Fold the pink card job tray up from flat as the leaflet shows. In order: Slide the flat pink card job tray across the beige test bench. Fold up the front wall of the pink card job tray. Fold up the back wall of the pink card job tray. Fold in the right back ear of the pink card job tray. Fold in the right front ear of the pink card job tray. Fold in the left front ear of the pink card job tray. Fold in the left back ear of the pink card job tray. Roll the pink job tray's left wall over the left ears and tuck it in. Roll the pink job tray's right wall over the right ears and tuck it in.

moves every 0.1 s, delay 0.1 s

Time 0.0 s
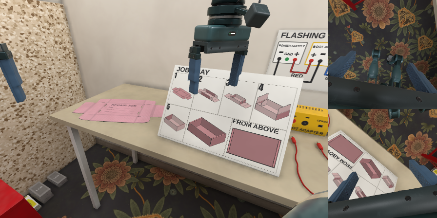C526 R528531337500600500411500455110e588491294 L422529309500600500590500544110e392507247 E473527

hold
B501501499
B503503496
B506507491
B510510486
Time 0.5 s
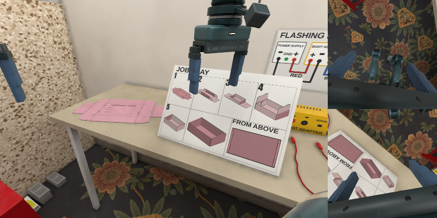C526 R528531337500600500411500455110e588491294 L422529309499600500590500544110e392507247 E473527

B513514482
B516517478
B519520474
B522522470
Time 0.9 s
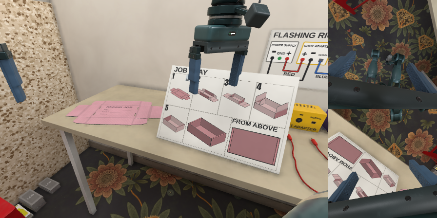C526 R528531337500600500411500455110e588491294 L422529309499600500590500544110e392507248 E473527

B525525466
B527527463
B529530460
B531532458
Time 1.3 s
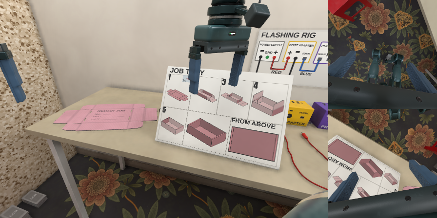C526 R528531337500600500411500455110e588491294 L422529309499600500590500544110e392507248 E473527

B533533455
B535534453
B537535451
B537537450
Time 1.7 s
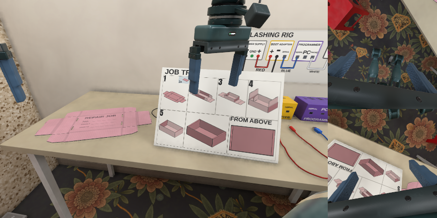C526 R528531337500600500411500455110e588491294 L422529309499600500590500544110e392507248 E473527

B537537450
B538537449
B538537449
B538537449
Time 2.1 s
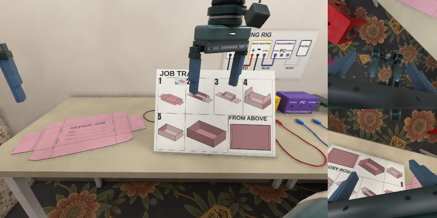C526 R528531337500600500411500455110e589491294 L422529309499600500590500544110e392507247 E473527

B537537450
B536536451
B535535453
B534533455
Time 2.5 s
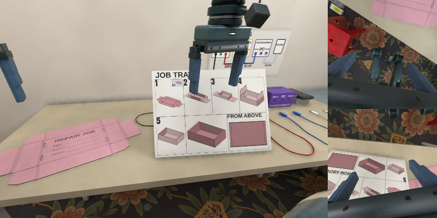C526 R528531337500600500411500455110e589491294 L422529309500600500590500544110e392507248 E473527

B532532457
B530530459
B527528462
B525525466
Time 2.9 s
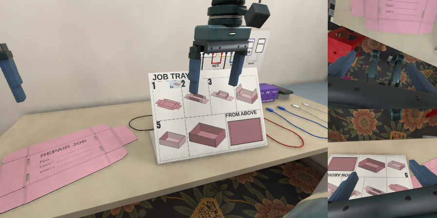C526 R529531337500600500411500455110e589491294 L422529309500600500590500544110e392507248 E473527

B522523470
B520520473
B517517477
B513514481
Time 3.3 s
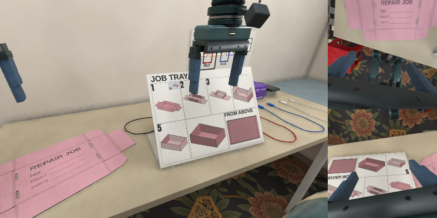C526 R528531337500600500411500455110e589491294 L422529309500600500590500544110e392507247 E473527

B510511486
B507508490
B504504495
hold
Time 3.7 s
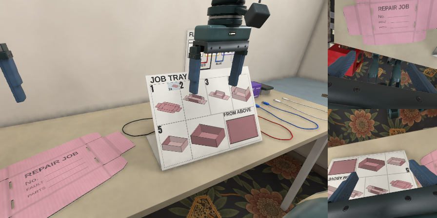C526 R529531337500600500411500455110e589491294 L422529309500600500590500544110e392507247 E473527

hold
hold
hold
E501500
E516506
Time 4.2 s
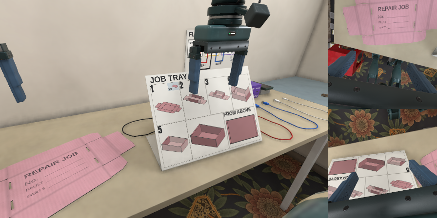C526 R529531337500600500411500455110e588491294 L422529309499600500590500544110e392507248 E473527

E544516
E578528
E607538
E622543
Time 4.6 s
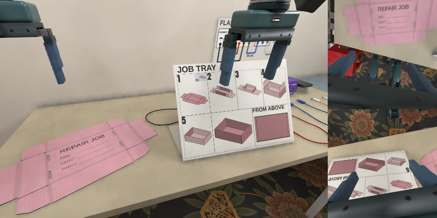C532 R557529326500600500402500481110e603489268 L446527327500600500598500519110e402505276 E489532

E619542
E599535
E565523
hold
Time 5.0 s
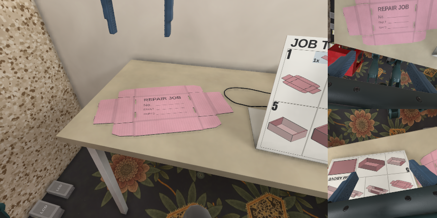C541 R594525292500600500403500525110e611485220 L495523341500600501597500474110e432502315 E515542

hold
hold
hold
hold
hold
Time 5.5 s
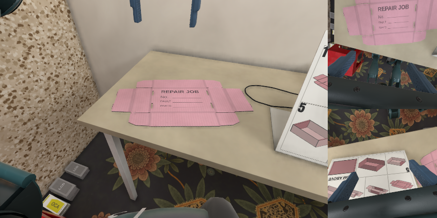C542 R597525288500600500405500530110e610485215 L500523341500600501595500470110e436501318 E517542

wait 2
R501500502502500500500
R503499504504500499500
R505498507507500499500
R506497510509500498500
R507496512512499498500
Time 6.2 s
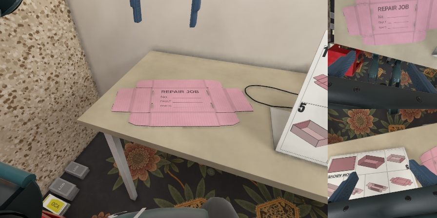C542 R598524290501600508405499530110e611486213 L500523341500600501595500470110e436501318 E517542

R509494514514499497500e503505488
R511492516517499497500e503505486
R511488518519498496500e505507485
R512484520521498495500e506509485
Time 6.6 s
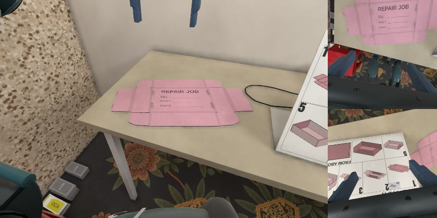C542 R603520298506594533404496527110e613489208 L500523341500600501595500470110e436501318 E517542

R511480521523497495500e507511484
R511475521525496494500e507514483
R510469521528495493500e508516483
R508463519530494492500e508517483
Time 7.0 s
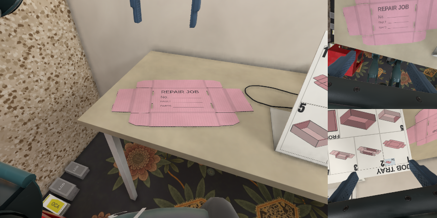C542 R607511306510578562402496521110e616494201 L500523341500600501595500470110e436501318 E517542

R505457516531493491500e509519483
R504453511532492490500e509522484
R505452506533491488500e511527484
R508455500534491484500e512533484
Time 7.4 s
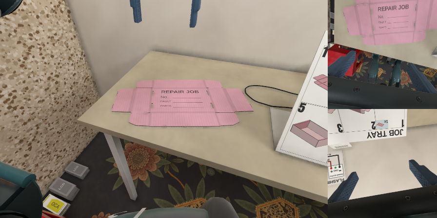C542 R610493312510540591400503509110e620504194 L500523341500600501595500470110e436501318 E517542

R511465497532493481500e514539488
R511480496528494479500e515544494
R506492499525493478500e515546500
R493497501524492476500e514546507
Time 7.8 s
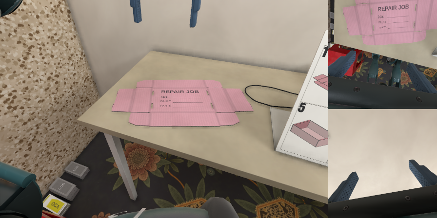C542 R614480310502489599406533505110e626522191 L500523341500600501595500470110e436501318 E517542

R478498501524491475500e513544514
R463497499524490473500
R451493494525490471500
R445490488525490471500
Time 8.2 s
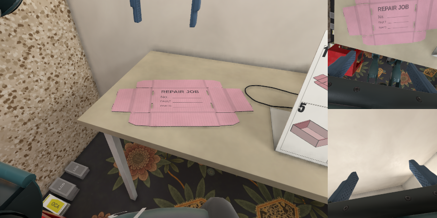C542 R599478309477459588425565511110e630538198 L500523341500600501595500470110e436501318 E517542

R442491483525490471500
R439494478524489470500e503509520
R437503477523489469500e504507519
R435512476522489467500e503504521
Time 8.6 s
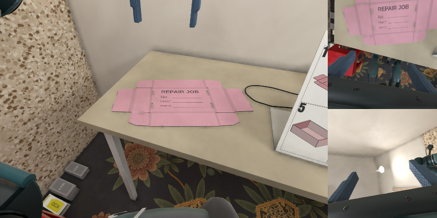C542 R577476302448448568452584527110e632543207 L500523341500600501595500470110e436501318 E517542

R436519474522489467500
R438528475520489466500
R443536477519489466500
R449543479519490465500
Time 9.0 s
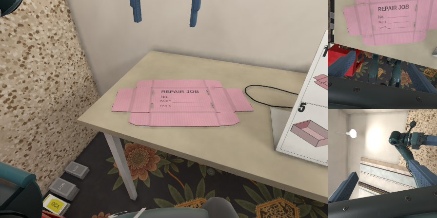C542 R549485291416466542490586550110e633542217 L500523341500600501595500470110e436501318 E517542

R456548482518491465500
R464551485517491464500e499486519 Le500499500
R473552489516492465500e498482516
R482552493515494466500
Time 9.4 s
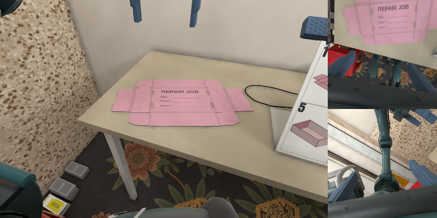C542 R532506284403506525523566572110e632537225 L500523341500600501595500470110e436501318 E517542

R489551498514495467500
R497547502514496467500e496484516
R503543505513497469500e496481511
R508537508513499471500e496482509
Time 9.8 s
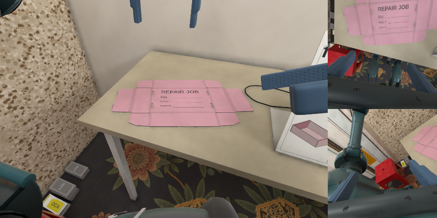C542 R528528284415546524542532585110e631531231 L500523341500600501595500470110e436501318 E517542

R512532510512499473500e496484509
R514527511511500475500e496485508
R515522511510501477500e495484507
R516516511509501479500e496485505
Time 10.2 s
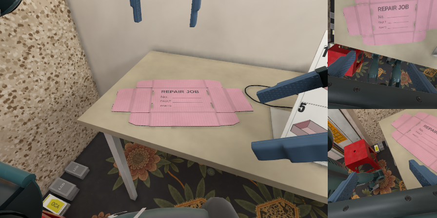C542 R534542289441572535547496588110e629524235 L500523341500600501595500470110e436501318 E517542

R516512511508501481500e496485504
R515509510508501484500
R513506509507501486500
R512504507505502489500
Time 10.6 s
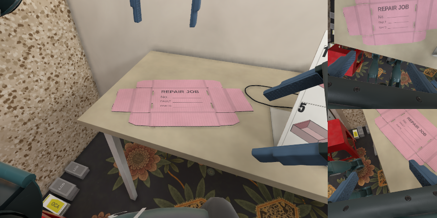C542 R540546293461580545545474586110e627519236 L500523341500600501595500470110e436501318 E517542

R509502506504502492500
R506502504503501494500e498493500
R503501502502500496500
R501500501
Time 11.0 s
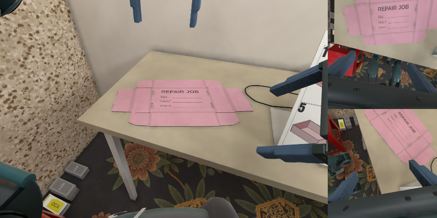C542 R543547295469581549544466583110e627517237 L500523341500600501595500470110e436501318 E517542

hold
hold
hold
L497513505497489498468e491500498
L495527511494477496500e483500497
